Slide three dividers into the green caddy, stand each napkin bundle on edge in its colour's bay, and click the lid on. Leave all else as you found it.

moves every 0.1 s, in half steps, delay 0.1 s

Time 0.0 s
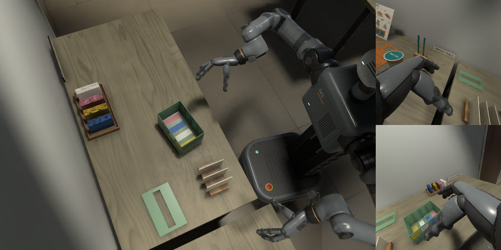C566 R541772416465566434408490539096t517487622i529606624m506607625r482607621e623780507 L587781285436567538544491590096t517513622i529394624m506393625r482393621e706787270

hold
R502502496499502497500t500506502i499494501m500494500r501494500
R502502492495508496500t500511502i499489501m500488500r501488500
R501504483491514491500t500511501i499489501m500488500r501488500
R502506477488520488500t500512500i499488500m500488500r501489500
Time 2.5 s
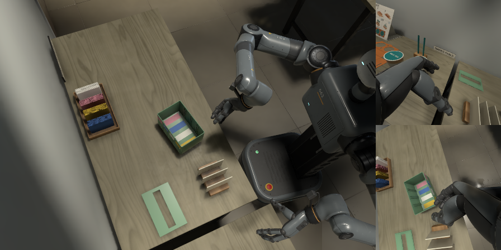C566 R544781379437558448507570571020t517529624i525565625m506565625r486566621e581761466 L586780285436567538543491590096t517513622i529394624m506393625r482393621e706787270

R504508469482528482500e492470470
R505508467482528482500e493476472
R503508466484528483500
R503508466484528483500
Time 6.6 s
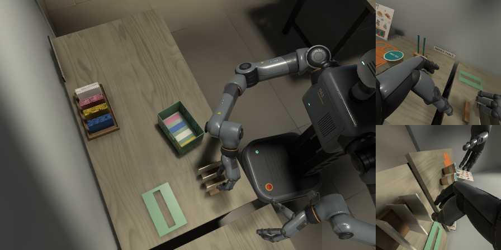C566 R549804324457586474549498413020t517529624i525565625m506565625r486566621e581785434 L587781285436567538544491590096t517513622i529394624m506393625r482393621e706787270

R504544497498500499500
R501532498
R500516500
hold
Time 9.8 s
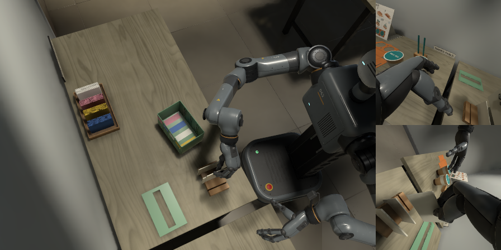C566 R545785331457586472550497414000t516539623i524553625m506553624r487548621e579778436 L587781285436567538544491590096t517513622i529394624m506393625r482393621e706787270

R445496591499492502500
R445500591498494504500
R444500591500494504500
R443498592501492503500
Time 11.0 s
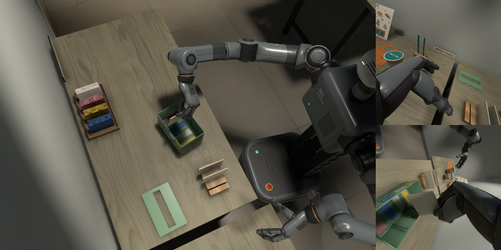C566 R509783391456582464564501423000t516539623i524553625m506553624r487548621e581776460 L587781285436567538544491590096t517513622i529394624m506393625r482393621e706787270

R472506544
R483512525
R493514510502500501500
R498510504
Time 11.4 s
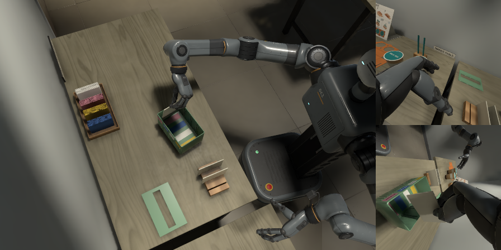C566 R504785399456582463566502425000t516539623i524553625m506553624r487548621e580773460 L587781285436567538544491590096t517513622i529394624m506393625r482393621e706787270

R500506500
hold
hold
hold
R502500501496500500500
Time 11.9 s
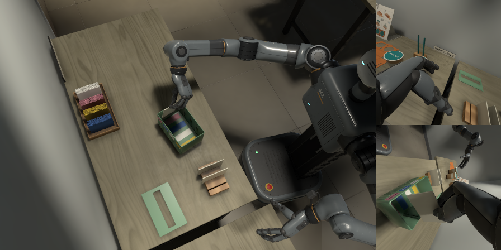C566 R504786399456582464566502425000t516539623i524553625m506553624r487548621e581773460 L587781285436567538544491590096t517513622i529394624m506393625r482393621e706787270

R504504502492500498500
R503506504488500497500
R504506502486500496500
R502506501488500497500
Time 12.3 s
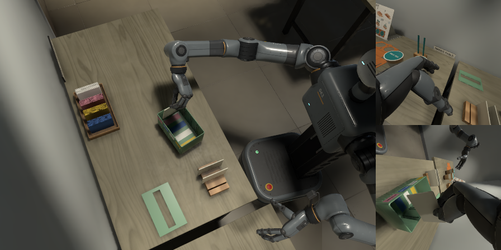C566 R504787399457580458566496425000t516539623i524553625m506553624r487548621e581776461 L587781285436567538544491590096t517513622i529394624m506393625r482393621e706787270

R502506501492500498500
R502506501
R502510501498500499500
R502514501
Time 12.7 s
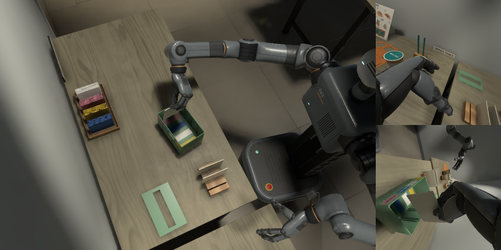C566 R504789399458578454566492425000t516539623i524553625m506553624r487548621e582778462 L587781285436567538544491590096t517513622i529394624m506393625r482393621e706787270

R502516501
R502514501m500492496
R504510502501500498500
R502508501504500495500
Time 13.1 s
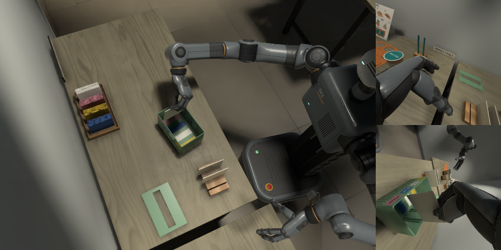C566 R505792400458579454566491425000t516539623i524553625m506553624r487548621e583780462 L587781285436567538544491590096t517513622i529394624m506393625r482393621e706787270

R496510498505500494500
R494514495506500492500
R494520495506500492500
R495530497
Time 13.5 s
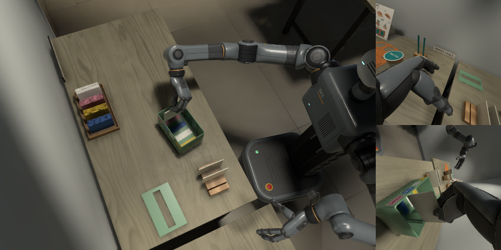C566 R504794399462582457566491425000t516539623i524553625m506553624r487548620e582779460 L587781285436567538543491590096t517513622i529394624m506393625r482393621e706787270

R496538498502500496500
R498550499
R498558499
R500560500
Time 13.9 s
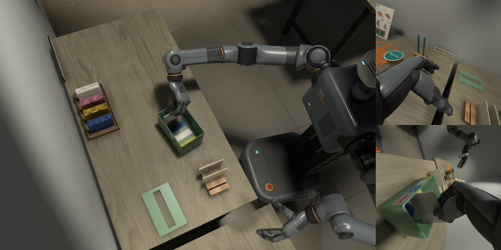C566 R504802398464583458565490425000t516539623i524553625m506553624r487548621e581780458 L587781285436567538544491590096t517513622i529394624m506393625r482393621e706787270

R500558500
R498552499
R498544499
R501532498
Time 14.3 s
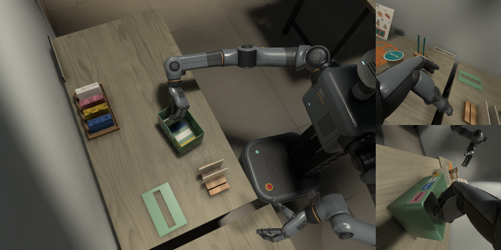C566 R503813399464583458565490425000t516539623i524553625m506553624r487548621e583784458 L587781285436567538544491590096t517513622i529394624m506393625r482393621e706787270

R501522498
R498514499
hold
hold
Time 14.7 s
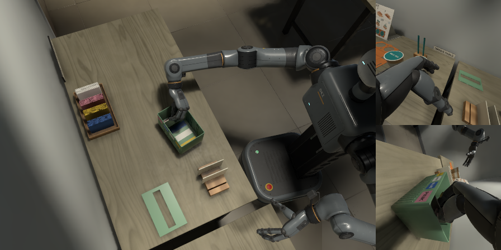C566 R504816399464583458565490425000t516539623i524553625m506553624r487547620e583786457 L587780285436567538544491590096t517513622i529394624m506393625r482393621e706787270

hold
R498506499t504522491i499485493m500494496r500498499
R498500499t501508498i500495498m500498499r500499500
Rt500499500i500501500m500501500r500501500
R498496499t500499500i500501500m500501500r500502500
R500484500t500498500i500502500m500502500r500503500
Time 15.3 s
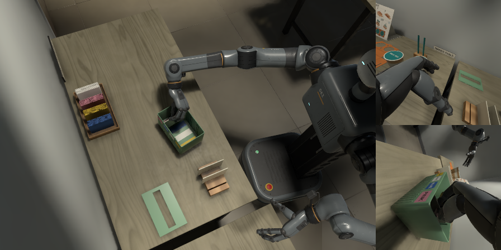C566 R503816399464584458565490425000t517538623i524554625m506554624r487548621e583785457 L587781285436567538544491590096t517513622i529394624m506393625r482393621e706787270

R501466498t500501500i500499500m500500499r500501500
R501442498t500498500i500503500m500503500r500503500
R504426495t500491500i501510500m500509501r499511500
R518434471502502501500t500492500
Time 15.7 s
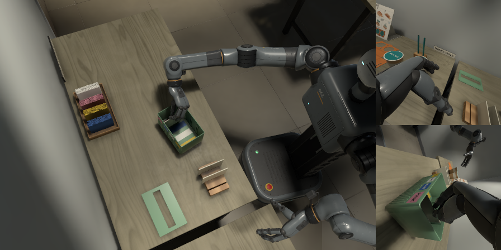C566 R503809398464583458565490425003t517536623i524555625m506555623r487550620e582783458 L586781285436567538543491590096t517513622i529394624m506393625r482393621e706787270

R534450443504506502500m500507501e503508504
R547472425504508502500m500503500r499508501
R553488417503508499500
R554496415503506499500
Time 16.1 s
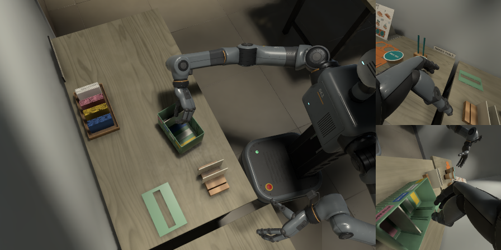C566 R510797388462584461563493422020t517528623i525565625m506564625r486561621e582783459 L587781285436567538544491590096t517513622i529394624m506393625r482393621e706787270

R553496412504506502500
R555496413504508502500
R556494411504508500500
R555494413504506500500
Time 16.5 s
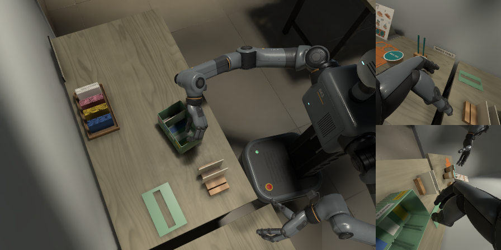C566 R521797369459585466558495419020t517528623i525565625m506565624r486565621e583785456 L587781285436567538543491590096t517513622i529394624m506393625r482393621e706787270

R555494413504506502500
R553496412504508502500
R552494414502508501500e494496453
R549494421503506499500
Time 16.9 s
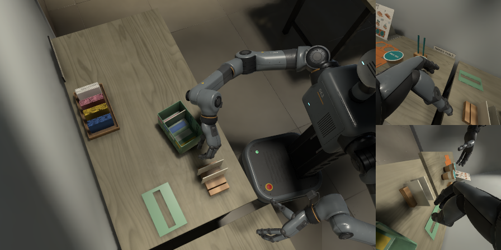C566 R533796350457586472553499415020t517528623i525565625m506565624r486565621e581784449 L587781285436567538544491590096t517513622i529394624m506393625r482393621e706787270

R543496432504506500500
R533498449
R523498465500502500500
R516498476500502500500
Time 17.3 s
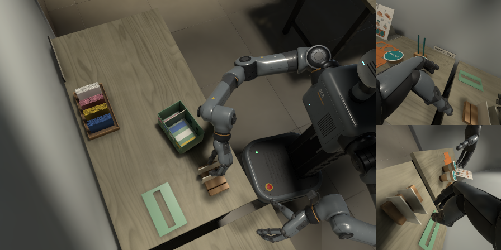C566 R542795335456587476549501413020t517528623i525565625m506565624r486565621e580782439 L587781285436567538544491590096t517513622i529394624m506393625r482393621e706787270

R510498483
R505498489
hold
hold
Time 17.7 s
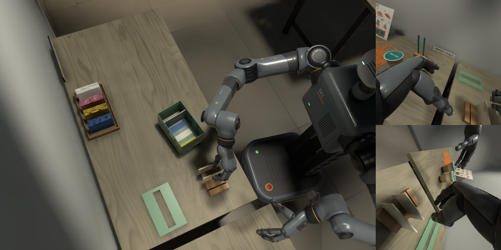C566 R544794331456587477549501413020t517528623i525565625m506565624r486565621e580781436 L587781285436567538544491590096t517513622i529394624m506393625r482393621e706787270

hold
R502516505498500499500
R503534508496500498500
R502550510496498498500
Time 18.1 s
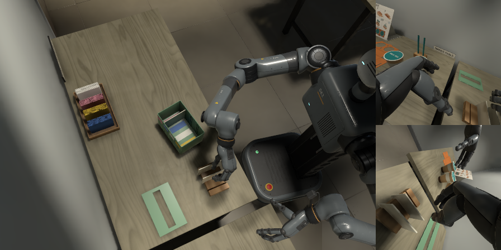C566 R544796331456587476549501413020t517528623i525565625m506565624r486565621e580782437 L587781285436567538544491590096t517513622i529394624m506393625r482393621e706787270

R500558509496498498500
R502558505496498498500
R503554504
R502544501
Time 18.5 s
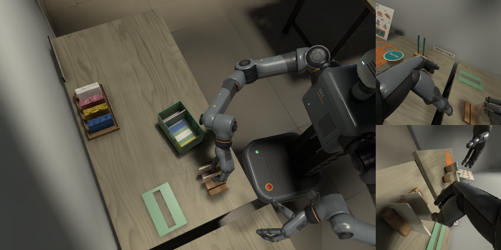C566 R545807333458587473550498413020t517528623i525565625m506565624r486565621e582789440 L587781285436567538544491590096t517513622i529394624m506393625r482393621e706787270

R500532500
R500518500
hold
hold
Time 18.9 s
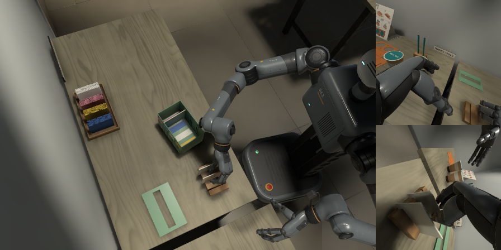C566 R545815333458587473550497413020t517528623i525565625m506565624r486565621e584792441 L587781285436567538544491590096t517513622i529394624m506393625r482393621e706787270

Rt500503500i500495499m500497500r500496500
Rt500505500i499493499m500495500r501494500
hold
Rt500504500i500496500m500495500r501494500
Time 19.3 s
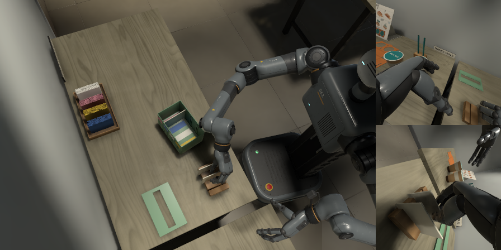C566 R545815333458587473550498413013t517531623i525561624m506562625r486561621e584792441 L587781285436567538544491590096t517513622i529394624m506393625r482393621e706787270

Rt500504500i500496500m500495500r501494500
Ri500496500m500495500r501494500
Rt500504500i500496500m500495500r501494499
Rt500504500i500496500m500495500
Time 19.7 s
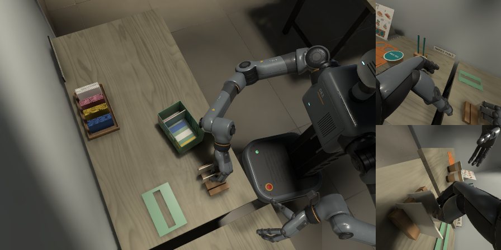C566 R545815333458587473550498413004t517535623i524556624m506556625r487554621e584792441 L587781285436567538544491590096t517513622i529394624m506393625r482393621e706787270

Rt500502500i500499500m500496500
Rt501510496i500494497m500498498r500498500
R500500500t503522491i499488495m500495497
Rt504530485i499483492m500493495
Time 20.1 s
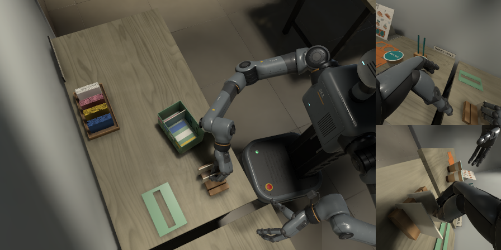C566 R545815333458587473550498413000t517537623i524554624m506553625r487551621e584792441 L587781285436567538544491590096t517513622i529394624m506393625r482393621e706787270

hold
Rt504528487i499482492m500491495r500495498
hold
hold
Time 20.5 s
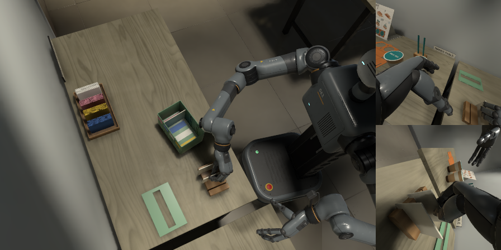C566 R545815333458587473550498413000t516539622i524554624m506553624r487550621e584792441 L587781285436567538544491590096t517513622i529394624m506393625r482393621e706787270

hold
R499482502
R499462502
R501440503
R501424503
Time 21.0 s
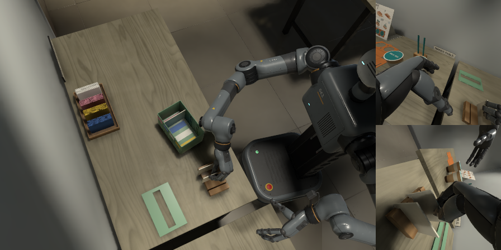C566 R545811333458587473550498413000t516539623i524554624m506553624r487550621e583791441 L586781285436567538544491590096t517513622i529394624m506393625r482393621e706787270

R497406505
R492402512
R476418537499496502500e491470509
R460444565498494504500
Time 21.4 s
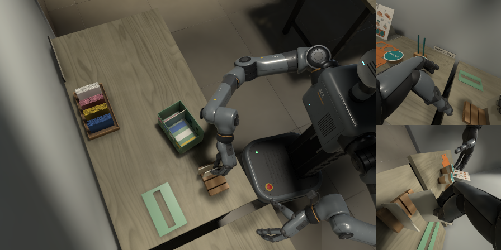C566 R544792334458586473550497413000t516539623i524554624m506553624r487549621e580781440 L587781285436567538544491590096t517513622i529394624m506393625r482393621e706787270

R449472584500492504500
R445492591500490504500
R445502593500490504500
R444502591500492504500
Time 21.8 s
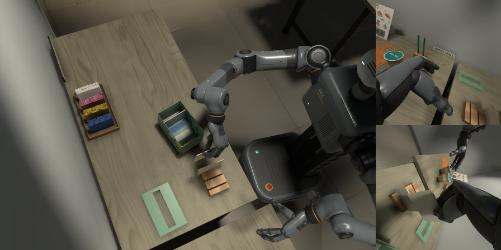C566 R534784351457585470555499417000t516539623i524554624m506553624r487549621e580780448 L587781285436567538544491590096t517513622i529394624m506393625r482393621e706787270

R443502592500492504500
R445502593500492504500
R445502591500492504500
R448500586500492504500
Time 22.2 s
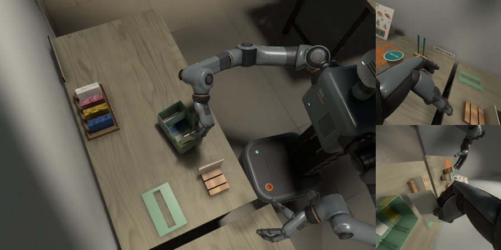C566 R522785371456583467561500420000t516539623i524554624m506553624r487549621e581780457 L587781285436567538544491590096t517513622i529394624m506393625r482393621e706787270

R455502572501494503500
R465504554501496503500
R479510534
R491514518502498501500
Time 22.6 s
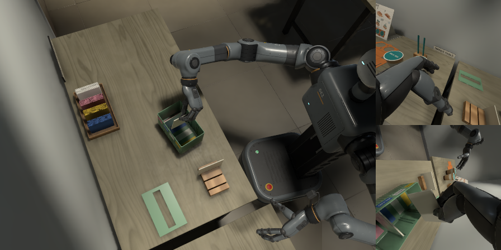C566 R512785387455582464565502424000t516539623i524554624m506553624r487549621e582777461 L587781285436567538544491590096t517513622i529394624m506393625r482393621e706787270

R497512507
R499508502
hold
hold
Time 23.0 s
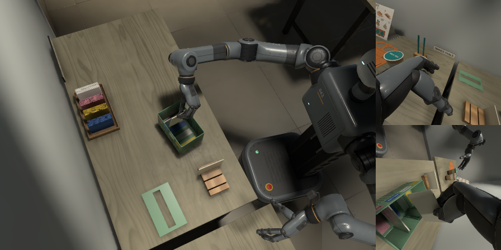C566 R511788389455582464565502424000t516539623i524554624m506553624r487549621e582778462 L587781285436567538544491590096t517513622i529394624m506393625r482393621e706787270

R500500500
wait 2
R500498500496498498500
R497498501494498495500
R496498503494498493500
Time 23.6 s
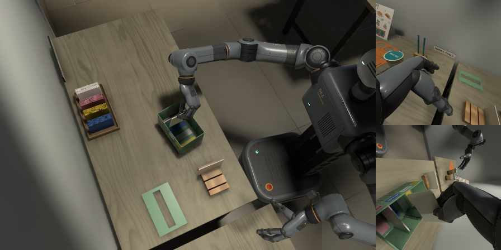C566 R511788389456582463566501425000t516539623i524554624m506553624r487549621e582778462 L587781285436567538544491590096t517513622i529394624m506393625r482393621e706787270

R497498501496496494500
R498502499
R500508500
R500514500t505527487i498481491m500492496r500495498
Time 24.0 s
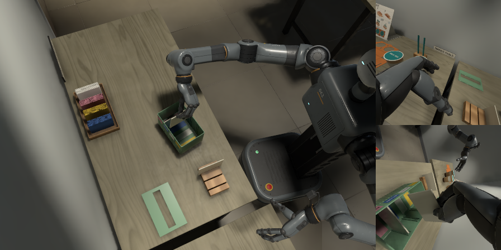C566 R511788389460582460567496426000t516539623i524554624m506553624r487549621e581778460 L587781285436567538544491590096t517513622i529394624m506393625r482393621e706787270

R501516503
R504514502
R504510502
R500508500502500496500
